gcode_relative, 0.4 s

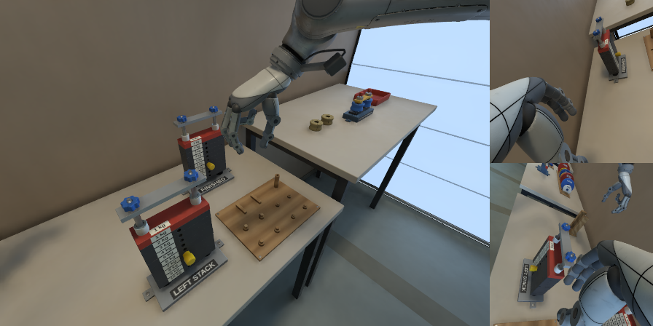R 505 -100 349, 1 0 -100, -2 100 0, 35, tips 14 25 134, 25 76 135, 7 76 135, -11 43 71. L 535 418 372, -1 0 -100, -91 42 0, 62, tips 12 -12 134, 26 -90 135, 7 -90 135, -11 -43 71. Base. Head -11 36. Camera 140 -15 572, 79 -15 -59, -19 -98 0

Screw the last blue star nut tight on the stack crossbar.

T1 G91 G1 X-3.1 Y33.4 Z-5.3 A-0.2 B0.1 C16.0 S35.1
T2 G91 G1 X0.0 Y0.4 Z-0.1 A0.0 B0.0 C0.0 S61.5
